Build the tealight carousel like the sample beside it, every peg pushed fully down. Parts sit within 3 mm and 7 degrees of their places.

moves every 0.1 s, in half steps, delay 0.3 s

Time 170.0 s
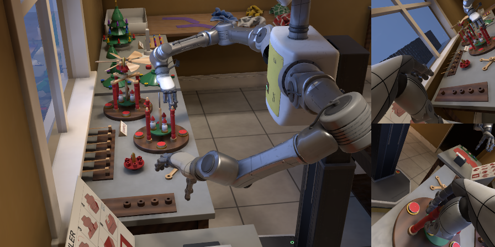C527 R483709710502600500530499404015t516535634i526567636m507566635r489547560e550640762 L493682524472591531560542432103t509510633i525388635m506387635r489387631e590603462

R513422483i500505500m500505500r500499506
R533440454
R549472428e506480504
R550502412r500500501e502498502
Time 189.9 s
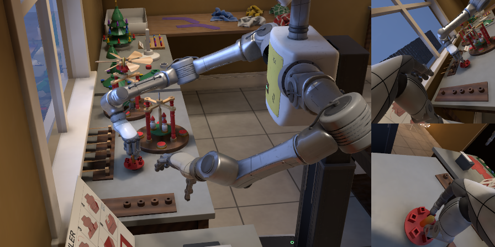C527 R446729636500600500560500420013t515529634i516571635m507547580r489543571e501662697 L493682524472591531560542432103t509510633i525388635m506387635r489387631e590602462

Rt501502500i500499500
Rt501506500i500495500
hold
Ri500495500
Rt501504500i501495500
Ri501495500
Rt500499500
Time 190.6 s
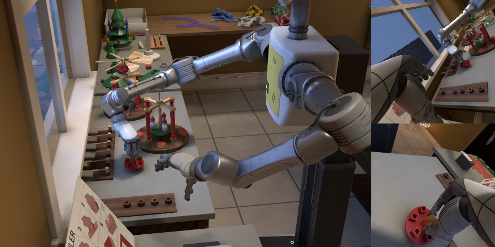C527 R446729636500600500560500420007t516534634i517567635m507547580r489543571e501662697 L493682524472591531560542432103t509510633i525388635m506387635r489387631e590602462

Rt500504499i500496499r500500499
Rt501509497i501492497m500500497r500500497
Rt501513496i501490496
R502496502t501512496m500500496r500500497
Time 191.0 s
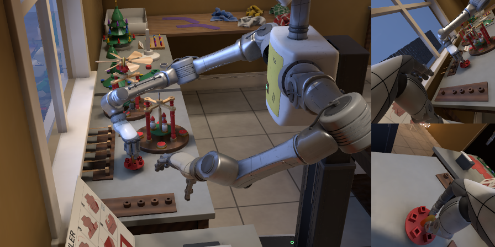C527 R446729636500600500560500420004t516535635i517564636m507547580r489543571e501662697 L493682524472591531560542432103t509510633i525388635m506387635r489387631e590602462

R502488502t501512497i502489497m500500497r500500497
R502474504t501511497i502489496m500500497r500500497
R505452508500502500500t501511497m500500497r500500497
R509432515
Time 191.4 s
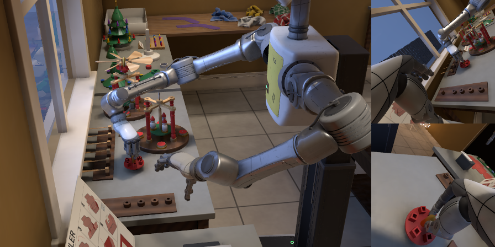C527 R446729636500600500560500420002t516537634i517563635m507547577r489543568e501662697 L493682524472591531560542432103t509510633i525388635m506387635r489387631e590602462

R514414529500504500500t501511497m500500497r500501497
R519406545500506500500
R524408558500508498500t501511497m500500497r500501497
R529414566500508498500
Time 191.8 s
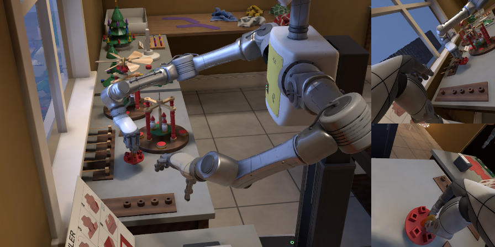C527 R446720637500600500560500420002t516537634i517563635m507547573r489543565e501659702 L493682524472591532560542432103t509510633i525388635m506387635r489387631e590602462

R531418570500508498500t501511497m500500497r500501498e527460574
R533420574498506498500e529458572
R535422578498506498500e533458570
R536426580500506498500t501512497m500501499r500501500
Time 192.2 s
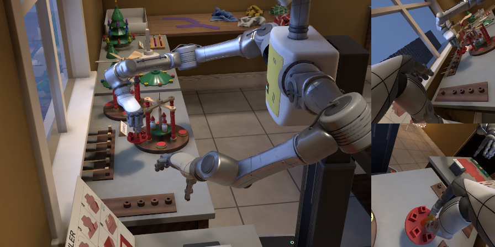C527 R450702647500600500556500417002t516537634i517563635m507547570r489545561e504652717 L493682524472591532560542432103t509510633i525388635m506387635r489387631e590602462

R536430582500508498500
R536432584500508498500
R536434586500508498500
R538438588500506498500
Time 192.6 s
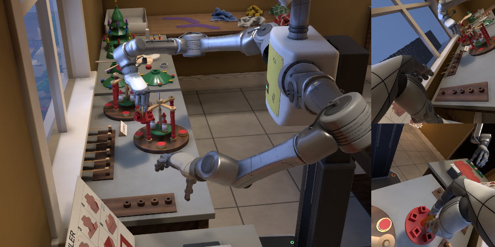C527 R457686662499600500552500414002t516537634i517563635m507548568r489546560e512643732 L493682524472591532560542432103t509510633i525388635m506387635r489387631e590602462

R538446588500506498500
R536456586500506498500
R531474570e543472535
R524492552500502498500e534480526
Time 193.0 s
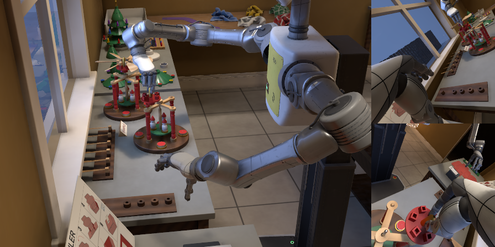C527 R464673679499600500547500412002t516537634i517563635m507548568r489546560e522635745 L493682524472591532560542432103t509510633i525388635m506387635r489387631e590602462

R512500527
R505500512
hold
hold
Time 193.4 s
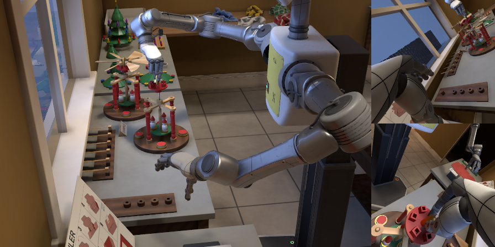C527 R470667694500600499545500410002t516537634i517563635m507548568r489546560e532629753 L494682524472591531560542432103t509510633i525388635m506387635r489387631e590602462

hold
hold
hold
R502500500
hold
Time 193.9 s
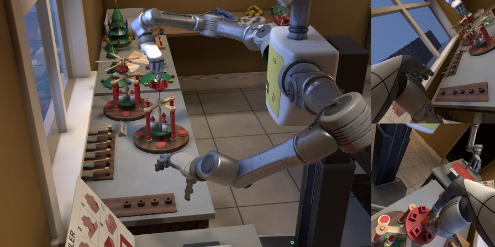C527 R470667695500600500544499410002t516537634i517563635m507548568r489546560e532629754 L493682524472591531560542432103t509510633i525388635m506387635r489387631e590602462

R504500500
R504498500
hold
hold
R502502500502500502500
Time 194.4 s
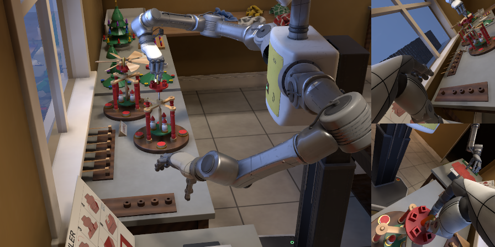C527 R471668695500600500544500410002t516537634i517563635m507548568r489546560e532629754 L493682524472591531560542432103t509510633i525388635m506387635r489387631e590602462

R502504498
R504508500502500502500
R504508500
R502506500
R502502500
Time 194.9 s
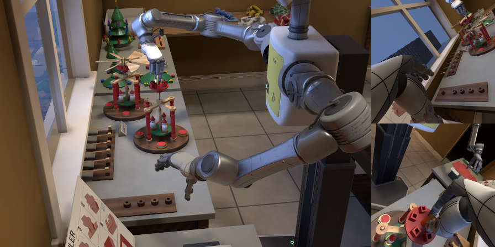C527 R470668695500600501544501410002t516537634i517563635m507548568r489546560e532629754 L493682524472591531560542432103t509510633i525388635m506387635r489387631e590602462

hold
hold
hold
R502508500
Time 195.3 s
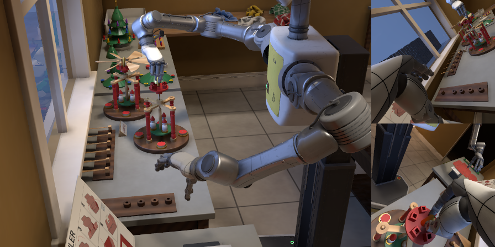C527 R471670695499600501544501410002t516537634i517563635m507548568r489546560e533630754 L493682524472591531560542432103t509510633i525388635m506387635r489387631e590602462

R502518500
R502524500
R502520502
R502512502
hold
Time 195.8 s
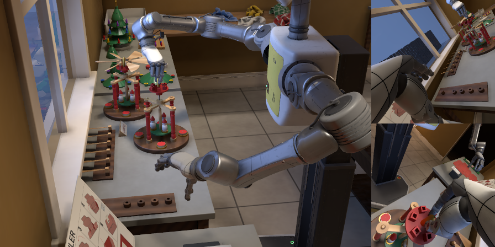C527 R471672695499600501544501410002t516537634i517563635m507548568r489546560e533631754 L493682524472591531560542432103t509510633i525388635m506387635r489387631e590602462

R502500500
hold
hold
hold
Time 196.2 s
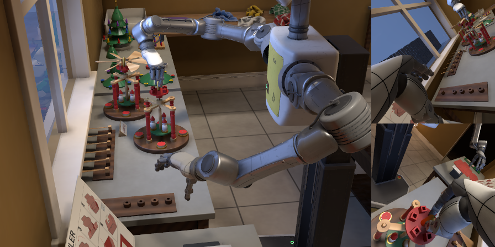C527 R470675695499600501544501410002t516537634i517563635m507548568r489546560e533632754 L493682524472591531560542432103t509510633i525388635m506387635r489387631e590602462

Rt501506498i501495498 L504476500
Rt500499500i500499500 L504450500
R504498502i500501500 L506422502
L506406504e488368555
R502494504t500499500i500501500 L506398504e494374563
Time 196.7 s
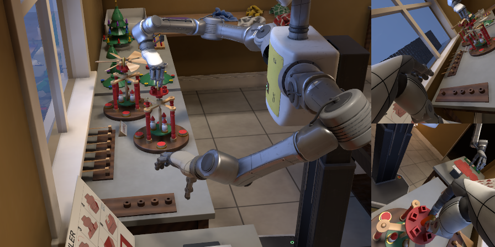C527 R470675694499600501544501410003t516537634i517564635m507548568r489546560e533632754 L493680524472591532560542432103t509510633i525388635m506387635r489387631e590601462

R502486502i500501500 L504404504e500394562
R502472500t499495500i499505500m500500501 L504424502e503426550
R502460498t499494500i499506500m500500502r500498505 L504450500502500500500e502456534
R502442498t499496500m500499508r500499506 L504476498
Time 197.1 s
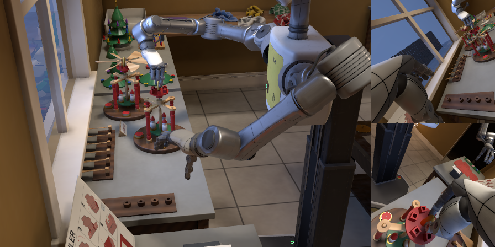C527 R470674695499600501544501410006t516535635i517565635m507548568r489546560e533632754 L494661524472591531560542432103t509510633i525388635m506387635r489387631e588576472

R502428498m500499505r500499506 L502492498
R502436500m500499507r500499506
R502456500m500500506
R502480502r500499503
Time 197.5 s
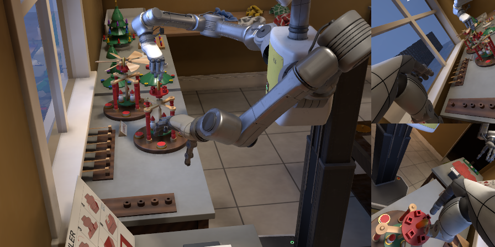C527 R471665695499600501544501410013t515530635i516571636m507547573r489545565e532629754 L494652524472591532560543433103t509510633i525388635m506387635r489387631e590564481

R502492502
Rr500500501
hold
hold
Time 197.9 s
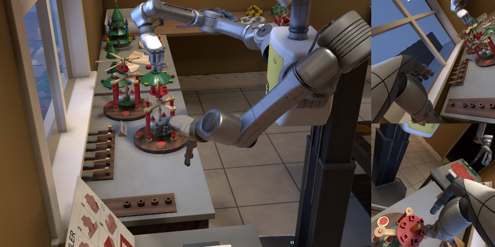C527 R470657695499600501544501410013t515530635i516572636m507547579r489543571e531625753 L494652524472590532560543433103t509510633i525388635m506387635r489387631e590564481

hold
hold
L502498500
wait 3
B500498500
B502490501
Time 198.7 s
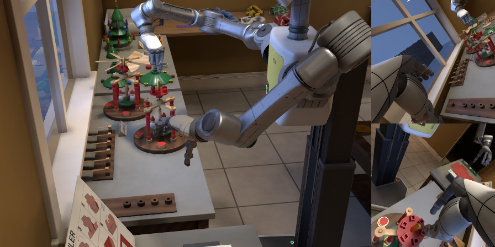C527 R470657695499600501544501410014t515530635i516572636m507547580r489544571e531625753 L494652524472590532560543433103t509510633i525388635m506387635r489387631e589564480

B504479503
B506468505
R501504512500500500500 B507458506
B509449507
L502498504 B511442508
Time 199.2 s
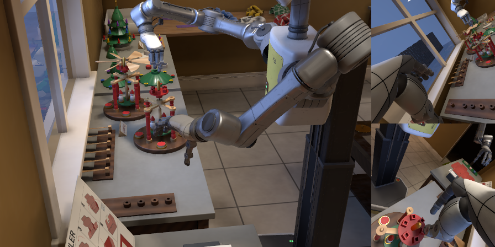C527 R470657697499600502545502411014t515530635i516572636m507547580r489544571e530625757 L493652526472590532561543433103t509510633i525388635m506387635r489387631e589564484

R502498502 B512437509
B512432509
B513429510
B513429510
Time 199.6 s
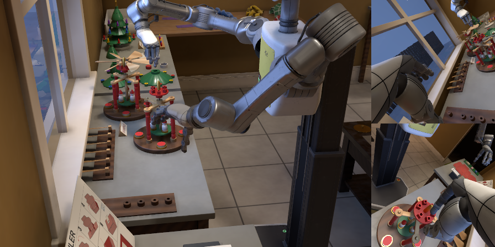C527 R464657715499600502547502412014t515530635i516572636m507547580r489544571e523625775 L491652545471590531562543434103t509510633i525388635m506387635r489387631e587564503

B512432509
B511435508
B511440508
B510448508
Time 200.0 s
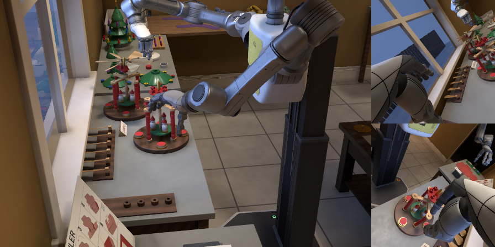C527 R455657739499600502549502413014t515530635i516572636m507547580r489544571e512625801 L486652570470590531564543436103t509510633i525388635m506387635r489387631e584565531

B508456506
L504500494 B506466505
B504476503
B502488502
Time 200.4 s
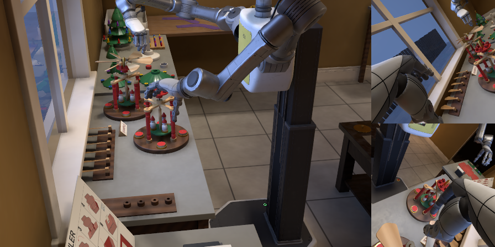C527 R446657761499600501551502414014t515530635i516572636m507547580r489544571e503625823 L482652592470591529565542437103t509510633i525388635m506387635r489387631e581564555

hold
hold
hold
hold
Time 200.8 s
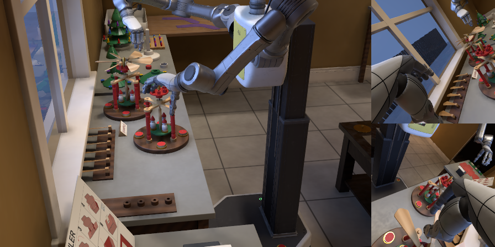C527 R443657770499600501552501415014t515530635i516572636m507547580r489544571e498625833 L480652602469591529566542438103t509510633i525388635m506387635r489387631e579564565

hold
hold
hold
hold
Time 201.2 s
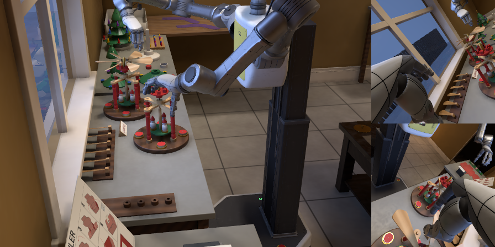C527 R443657768499600502552502415014t515530635i516572636m507547580r489544571e498625832 L480652600469590530566543438103t509510633i525388635m506387635r489387631e579564565

hold
Li499500500m500502500
Li497500500m499521498r499511501
Li494500500m498547484r499545493
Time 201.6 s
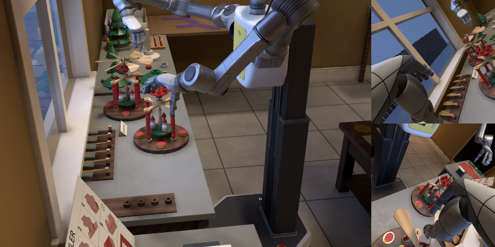C527 R443657769499600501552502415014t515530635i516572636m507547580r489544571e498625833 L480652601469590529566543438103t509510633i525388635m506387635r489387631e579564565

Li493500500m500558458r500563468
Lm501541454r501553444
Lm502517468r502523451
hold
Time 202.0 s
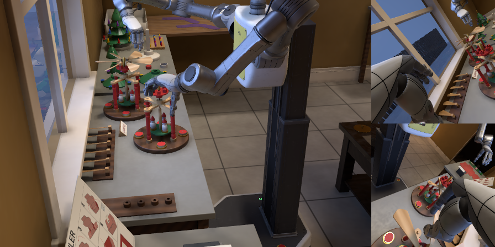C527 R443657769499600502552502415014t515530635i516572636m507547580r489544571e498625833 L480652601469590529566543438093t509510633i522388635m505413631r488405632e579564565

Lm500501494r500500492
Lm500500495r500500497
L502500500
L502502496502496498500
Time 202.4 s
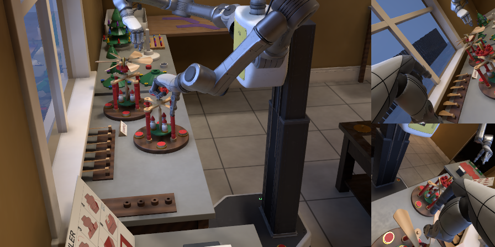C527 R443657769499600502552502415014t515530635i516572636m507547580r489544571e498625832 L480652601469590529566543438072t509510633i517389635m507453585r489457574e579564565

L499508488504488494500e507520485
L497516480505480488500e514534475
L492526474507472483500e518548467
L488536471509464479500e515558461
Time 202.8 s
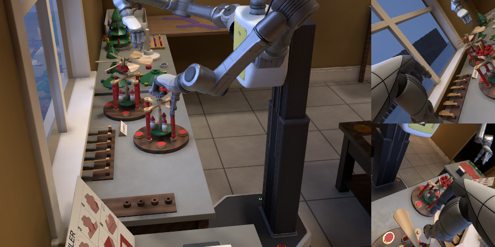C527 R443657769499600502552502415014t515530635i516572636m507547580r489544571e498625832 L480653600469591530567543439072t509510633i517389635m507453580r489457571e579565565

L486546473512458475500e511570457
L483554479516454471500e505584454
L477564492518452467500e495596450
L472570504519450463500
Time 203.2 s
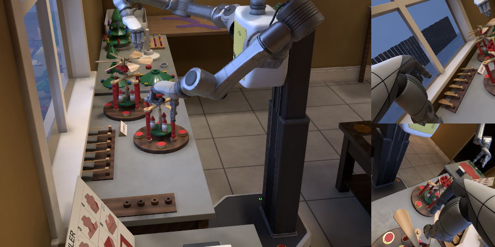C527 R443657769499600501552502415014t515530635i516572636m507547580r489544571e498625832 L478658595474592529581537455072t509510633i517389635m507453580r489457571e583573559

L469574520517450459500
L466574534515450459500e438606466
L464570553511452459500e416600476
L462560565503454460500e393590489
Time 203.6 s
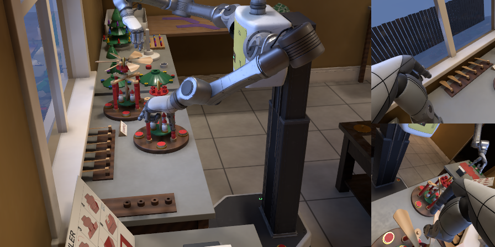C527 R443657769499600502552502415014t515530635i516572636m507547580r489544571e498625832 L474671593486593535597519489072t509510633i517389635m507453580r489457571e582591550

L467550572495456462500e382576500
L471534574488460467500e369558517
L473520572480464473500e364542529
L476508566475466480500e364522539
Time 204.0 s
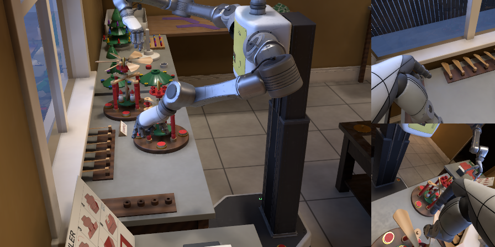C527 R443657769499600502552502415014t515530635i516572636m507547580r489544571e498625832 L467686602500591541597490523072t509510633i517389635m507453580r489457571e566611545

L478494558469470488500e371510547
L481480547468474496500e383498554
L485474537466476502500e396490555
L486466529468480506500e411480552
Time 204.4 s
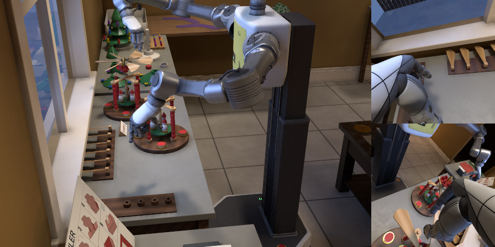C527 R443657769499600502552502415014t515530635i516572636m507547580r489544571e498625833 L461691616509594532583476550072t509510633i517389635m507453580r489457571e541619550

L490468523472484508500e429484545
L491472515478488508500e446482538
L495478508484492505500
L498488504
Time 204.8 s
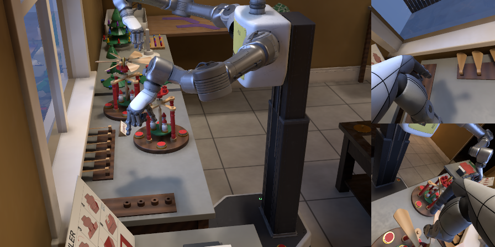C527 R443657769499600502552502415014t515530635i516572636m507547580r489544571e499625833 L457687623504599512573489567072t509510633i517389635m507453580r489457571e520617560

hold
L502498498500500500500
hold
hold
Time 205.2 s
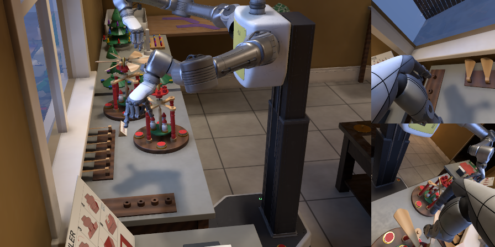C527 R443657769499600502552502415014t515530635i516572636m507547580r489544571e499625833 L455682625500600500569500573072t509510633i517389635m507453580r489457571e512614565

L488504499500496500500t501496501i500502501
L470512496500490500500t501492501i499506501
L456524495500482500500t502490500i500509500
L450536495500474500500t502490500i500510500
L450546495500470502500t502490500i500510500
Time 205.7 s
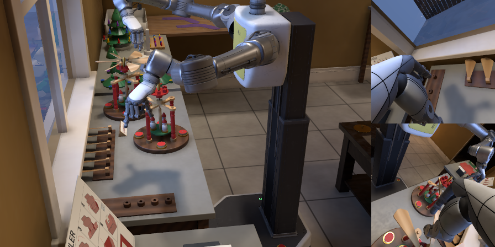C527 R443657769499600502552502415014t515530635i516572636m507547580r489544571e499625833 L454682625500600500568500573071t509509633i517390635m507453580r489457571e511614566

L452550495498468502500t502490500i500510500e457536543
L454554495498466502500t502489500i500510500e459538545
L456556495500466502500t502489500i500510500e461542547
L458558495500466502500t502490500i500510500e465546547
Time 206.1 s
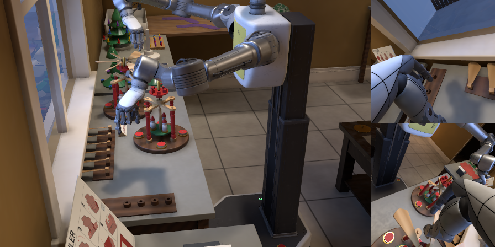C527 R443657769499600502552502415014t515530635i516572636m507547580r489544571e499625833 L443690624501600500555499584052t511496634i516402636m507453580r489457571e505620572

L457558493500468502500t502491500i500511500e465542549
L457558493500468502500t501492500i500511500
L460558495500468502500t501493500i500511499
L464560496498466500500t501493500i499506499
